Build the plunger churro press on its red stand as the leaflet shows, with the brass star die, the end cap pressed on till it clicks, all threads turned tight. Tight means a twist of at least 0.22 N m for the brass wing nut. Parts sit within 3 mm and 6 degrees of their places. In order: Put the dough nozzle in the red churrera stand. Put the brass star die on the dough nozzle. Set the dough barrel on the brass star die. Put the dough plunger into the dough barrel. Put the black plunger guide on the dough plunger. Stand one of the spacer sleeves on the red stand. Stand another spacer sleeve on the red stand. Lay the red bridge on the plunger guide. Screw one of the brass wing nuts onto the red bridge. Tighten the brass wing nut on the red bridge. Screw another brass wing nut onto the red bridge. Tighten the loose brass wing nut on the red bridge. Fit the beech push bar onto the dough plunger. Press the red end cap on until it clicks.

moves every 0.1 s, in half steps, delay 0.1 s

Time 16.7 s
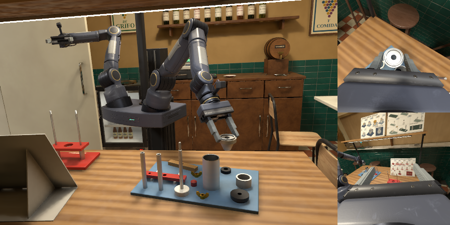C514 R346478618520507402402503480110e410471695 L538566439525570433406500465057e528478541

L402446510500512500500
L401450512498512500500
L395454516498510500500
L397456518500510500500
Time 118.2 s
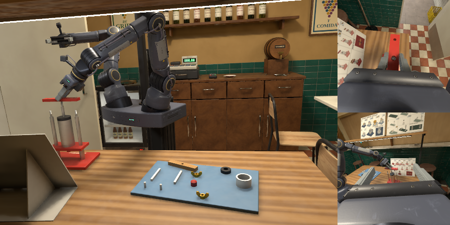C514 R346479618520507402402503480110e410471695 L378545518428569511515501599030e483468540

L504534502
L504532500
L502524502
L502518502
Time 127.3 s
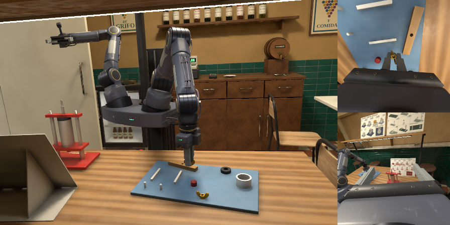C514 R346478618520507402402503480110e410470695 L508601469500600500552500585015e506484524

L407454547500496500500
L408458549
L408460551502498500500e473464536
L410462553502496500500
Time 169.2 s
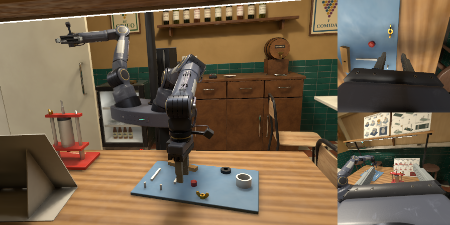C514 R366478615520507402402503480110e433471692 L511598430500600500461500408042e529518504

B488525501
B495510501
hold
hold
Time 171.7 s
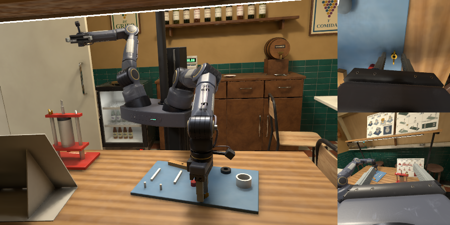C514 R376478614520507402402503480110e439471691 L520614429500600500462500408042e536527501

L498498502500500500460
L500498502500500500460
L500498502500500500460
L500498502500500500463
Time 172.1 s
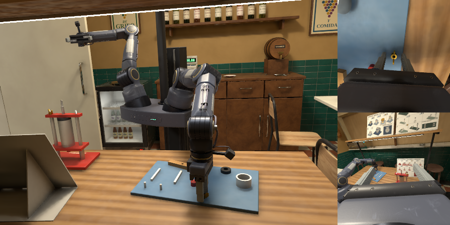C514 R375478613520507402402503480110e439471691 L520614429500600500462500408029e536527501

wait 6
L502498502
hold
hold
L502486502
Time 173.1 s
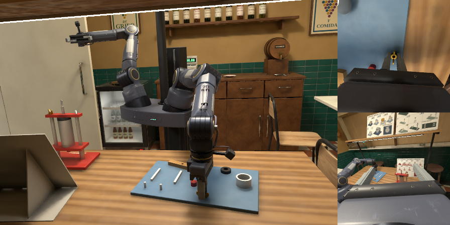C514 R375478613520507402402503480110e439471691 L520614429500600500462500408016e536527501

L500470504
L487450513500492500500
L474438524500482502500
L464440533500472500500
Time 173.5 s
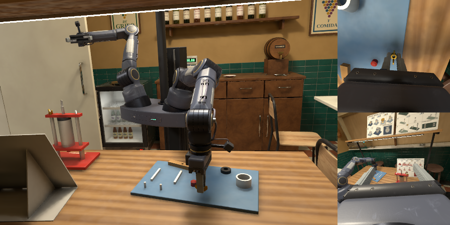C514 R376478613520507402402503480110e439471691 L518605432500600500467500406016e537518503

L459448537500466500500
L453458540500464500500
L453462540500462500500
L453466540502462502500
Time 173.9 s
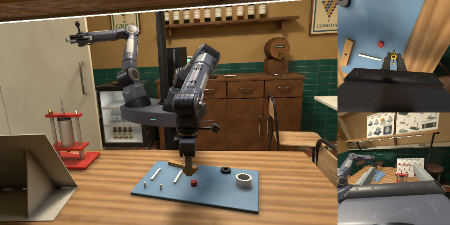C514 R375478613520507402402503480110e439471691 L508596440500600499494499400016e535505506

L451468540502464502500
L449468540500464500500e487464515
L449468540500462500500
L449470540500462500500
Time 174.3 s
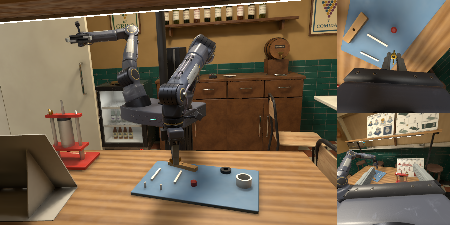C514 R375479614520507402402503480110e439471691 L497589448500600500521500402016e532497510

L449472540500462500500
L449474538500462500500
L447474538500462500500
L447474538502464500500
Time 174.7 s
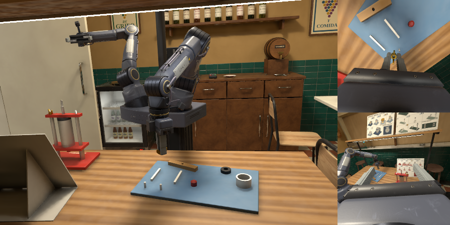C514 R375478614520507402402503480110e439471691 L486584456500600500548499412016e526490513

L445474540500462502500
L447476540500462500500
L447476538500464500500
L447474538500464500500
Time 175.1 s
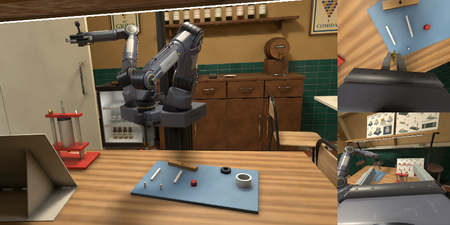C514 R375479614520507402402503480110e439471691 L474579464500600500570500429016e520485517

L447476536500464502500
L447476536502462502500
L445476538500462500500
L445476538500462500500
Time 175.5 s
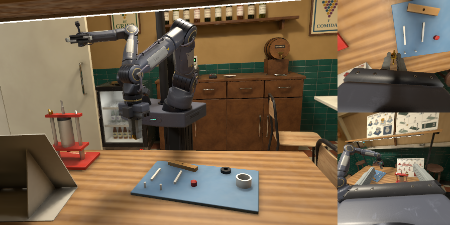C514 R375479614520507402402503480110e439471691 L462574472500600500587500451016e513481520

L447476538500462500500
L447476536500462500500
L445476538500462500500
L445476538500462500500
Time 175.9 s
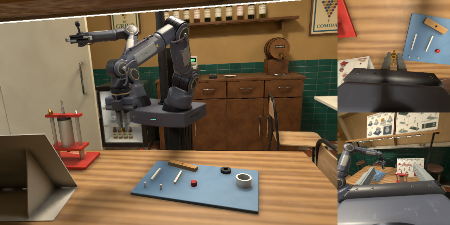C514 R375479614520507402402503480110e439471691 L450569480500600500597500477016e506478524

L445476538500462500500e471494512
L447478536500464502500e471496512
L447478536500464502500e467496517
L447476536500464500500
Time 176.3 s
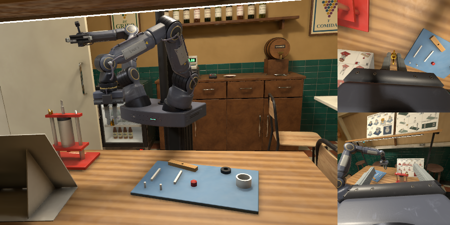C514 R375479614520507402402503480110e439471691 L438564487500600500600500505016e499477527

L447476538500462500500
L447476538500462500500
L449476538500464500500
L447474536500462502500
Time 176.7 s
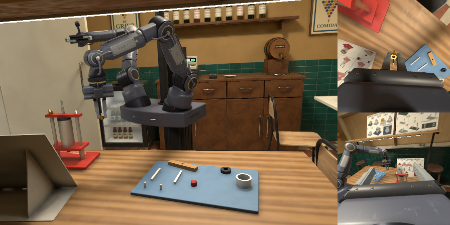C514 R375479614520507402402503480110e439471691 L426559495500600500595500533016e491477532

L447476536500462502500
L447476538500464500500
L445474540500466500500
L435470545500470500500
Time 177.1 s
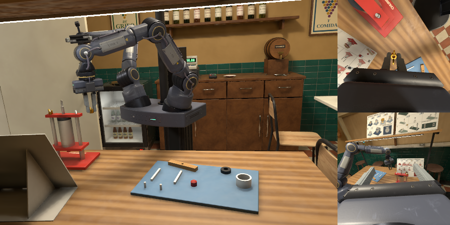C514 R375479614520507402402503480110e439471691 L413554503500600500582500557016e482477537

L430468550500476500500
L430474550498486500500
L439484545
L456496533500500502500
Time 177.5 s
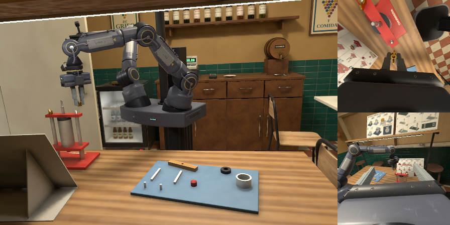C514 R375479614520507402402503480110e439471691 L398549514500600500575500566016e470482543

L477508518
L494514506
L500514502
L502510500
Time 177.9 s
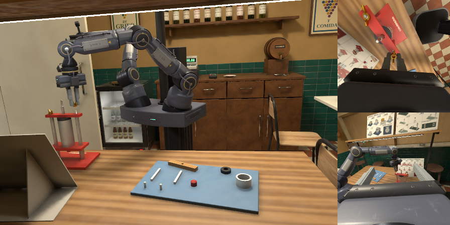C514 R375479614520507402402503480110e440471691 L395552516500600500575500566016e468483544

L504506500
L504502500
hold
hold
hold
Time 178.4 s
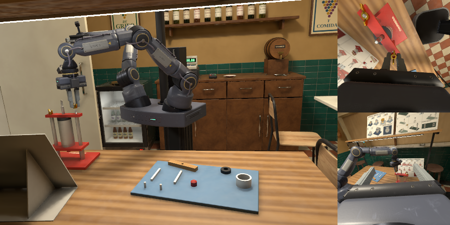C514 R375479614520507402402503480110e440471691 L395553516500600500575500566016e468484544

hold
L504498500
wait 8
L504506500
L504512500
L504516500
L502514502
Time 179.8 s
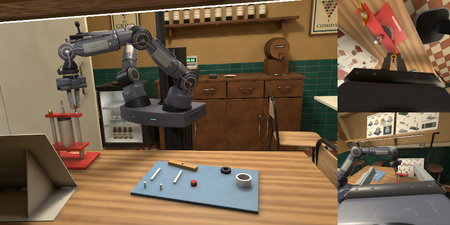C514 R375479614520507402402503480110e439471691 L395555516500600500575500566016e468484543

L502514502
L502514500
hold
L504502502
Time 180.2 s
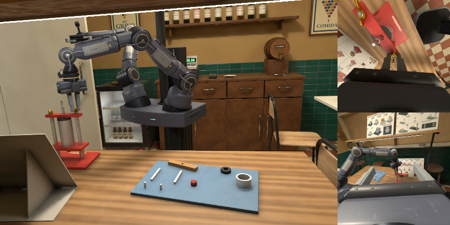C514 R375479614520507402402503480110e439471691 L395558515500600500575500566016e467485543

hold
hold
L504500502500544500500e505506486
L504500502500590500500
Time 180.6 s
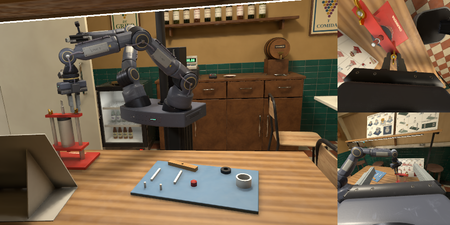C514 R375479614520507402402503480110e439471691 L395558515500600500582500557016e468485542

L504500502500610500500
L504500502500610500500
L502500502500608500500
L502500502500610500500
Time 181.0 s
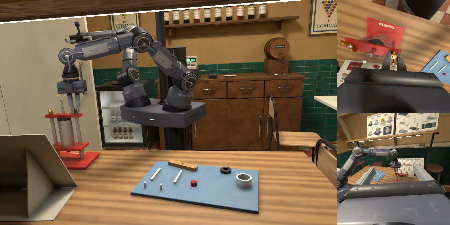C514 R375479614520507402402503480110e440471691 L395558515500600500598500479016e470486538

L502500502500608500500
L502500502500610500500
L502500502500610500500
L502500502500608500500e504514480
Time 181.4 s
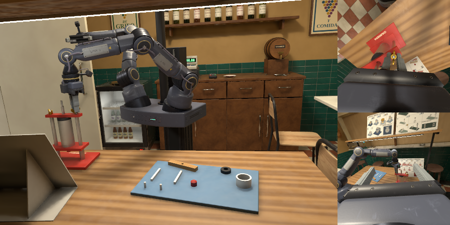C514 R375479614520507402402503480110e439471691 L395558515500600500553500415016e471488535

L502500502500610500500
L502500502500608500500
L502500502500610500500
L502500502500610500500
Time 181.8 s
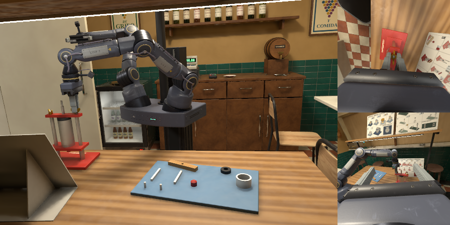C514 R375479614520507402402503480110e439470691 L395558515500600500474500403016e472491531

L502500502500608500500
L502500502500610500500
L502500502500610500500e505518484
L502500504500610500500
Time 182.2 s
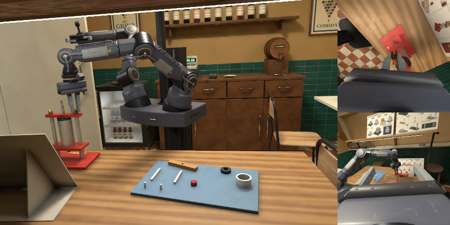C514 R375479614520507402402503480110e439471691 L395558515500600500412500452016e472494528

L502500504500608500500
L502500504500610500500
L502500504500612500500
L502500504500612500500
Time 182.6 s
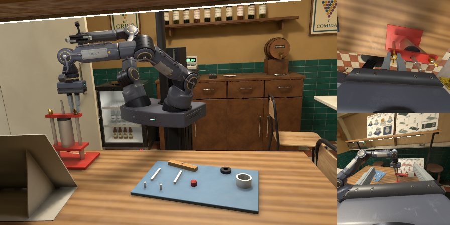C514 R375479614520507402402503480110e440471691 L395558515500600499404500529016e473496526

L502500504502610500500
L502500504502602500534e501520486
L504500504500566500500
L504500504500526500500
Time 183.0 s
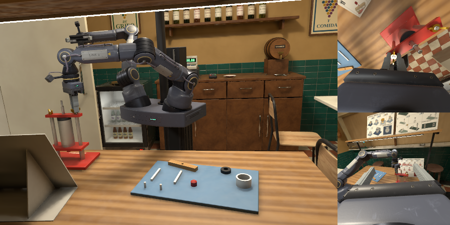C514 R375479614520507402402503480110e440471691 L395558515500600499444500583016e473499524

hold
hold
L502500500
hold
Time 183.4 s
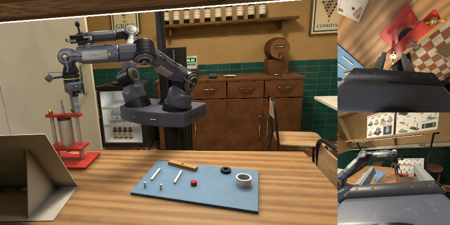C514 R375479614520507402402503480110e440471691 L395559516500600500446500584050e473499524

hold
L504498500500492500500
L504498500500452500500
L502496500500410500500
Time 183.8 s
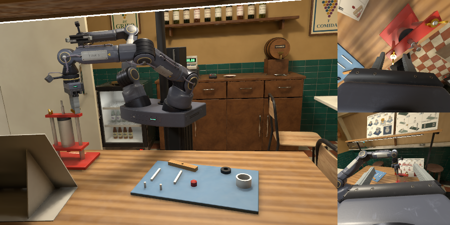C514 R375479614520507402402503480110e439471691 L395559516500600500434500575050e473499524

L502496502500394500500
L502498502500388502500
L504498500500386502500
L504498500500386500500e497490508
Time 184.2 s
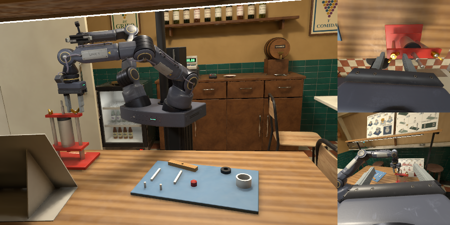C514 R375479614520507402402503480110e439471691 L395558516499600500400499504050e473495527

L502498502500386500500
L502500500500388500500
L504498500500388500500
L504498502500386500500
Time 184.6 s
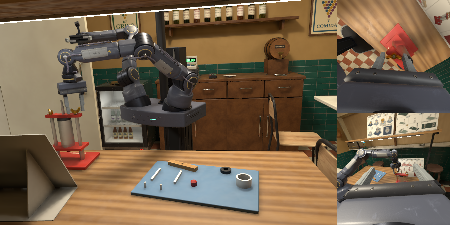C514 R375479614520507402402503480110e439470691 L395559516500600500430500429050e472493529

L504498502500386500500
L502498502500386500500e495494510
L502498500500388500500
L504500500500388500500
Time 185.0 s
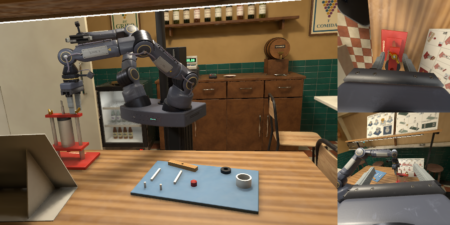C514 R375479614520507402402503480110e439470691 L395559516500600500507500400050e471490532

L502498500500390502500
L502498502500386502500
L502498502500386500500
L504498502500388500500
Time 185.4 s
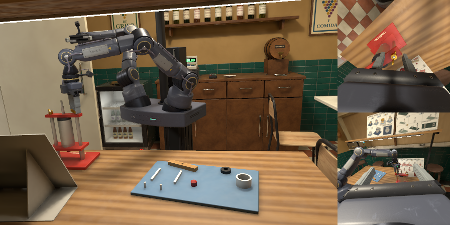C514 R375479614520507402402503480110e439470691 L395559516500600500579500438050e470488536

L504498500500388500500
L504498500500388500500
L502498500500388500500e495496512
L502498500500386502500
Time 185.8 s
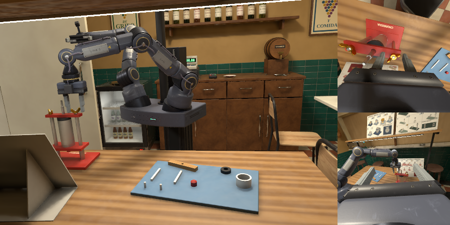C514 R375479614520507402402503480110e439470691 L395559516500600500598500518050e468486539

L502498502500390502500
L504498502500388500500
L504498500500386500500
L502498500500388500500
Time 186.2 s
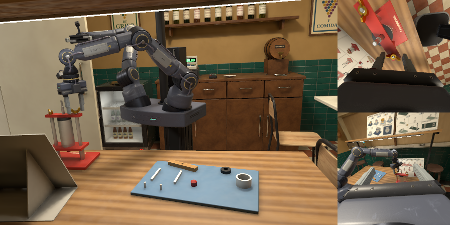C514 R375479614520507402402503480110e439470691 L395559516500600500553500585050e467484544

L502498500500390500500
L504498502498398500500
L504498502498432500500
hold
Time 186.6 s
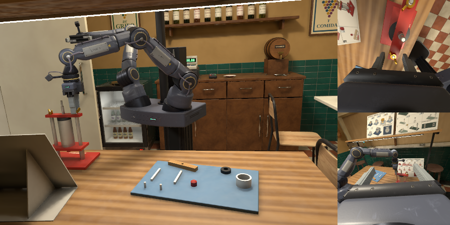C514 R375479614520507402402503480110e439470691 L395558516500600500486500599050e465483548

hold
L502500500500500500460
L502500500500500500460
L502498500500502500460
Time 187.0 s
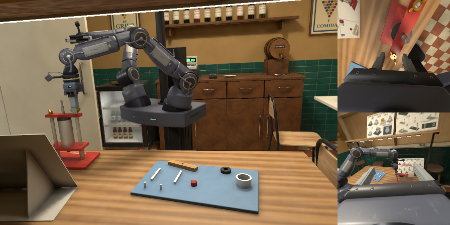C514 R375479614520507402402503480110e439470691 L395559516500600500484500599050e465483548

hold
L504498502500500502460
L504498502500500502470
L502498502500500500500
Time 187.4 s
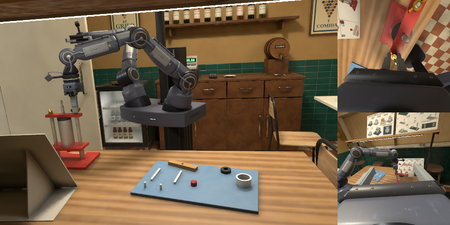C514 R375479614520507402402503480110e439470691 L395559515500600500485500599015e465483548

hold
hold
hold
L502498502500546500500
L502498502500592500500
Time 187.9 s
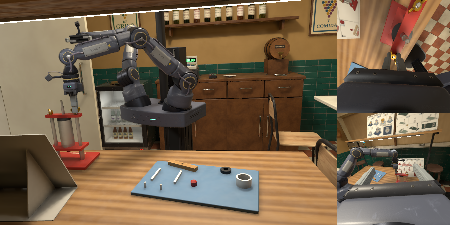C514 R375479614520507402402503480110e439470691 L395559515500600500489500599015e465483547

L502498502500610500500e512508473
L502498502502614500500
L502498502502612500500
L502498502500610500500
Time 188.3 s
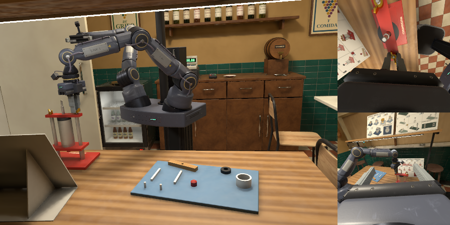C514 R375479614520507402402503480110e439471691 L395559515500600500564500577015e467485542

L502498502502614500500
L502498502502612500500
L502498502500610500500
L502498502500612500500
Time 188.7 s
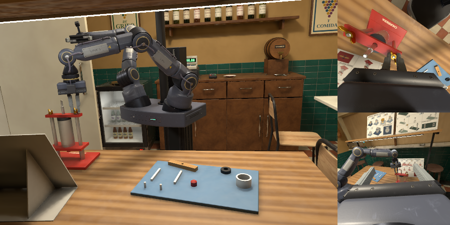C514 R375479614520507402402503480110e439471691 L395559515500600500600500506015e469486539

L502498502500614500500
L502498502500612500500
L502498502500610500500e506514477
L502498502500612500500
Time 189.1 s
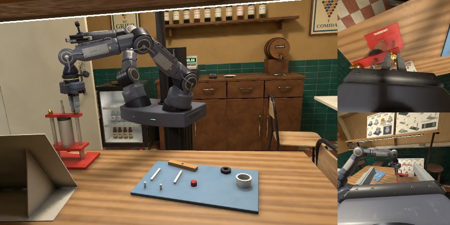C514 R375479614520507402402503480110e439471691 L395559515500600500571500430015e471488535

L502498502500610498500
L502498502500612498500
L502498502500612500500
L502498502500610500500
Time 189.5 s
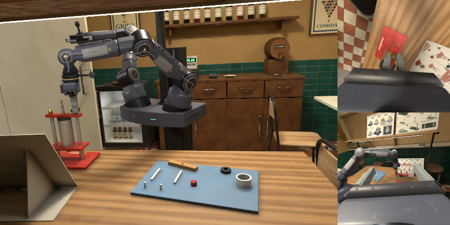C514 R375479614520507402402503480110e439471691 L395559515500600499496499400015e471491531

L502498502502612500500
L502498502502614500500
L502498502500610500500e505518482
L502498502500612500500
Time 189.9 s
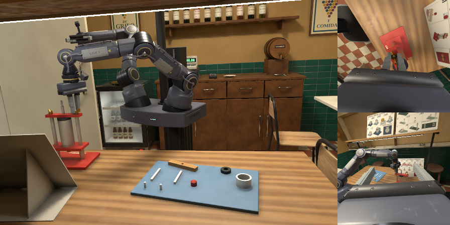C514 R375479614520507402402503480110e439471691 L395559515500600500424500435015e472494528

L502498502500612500500
L502500502500610500500
L502498502502610500500
L502498502500612500500
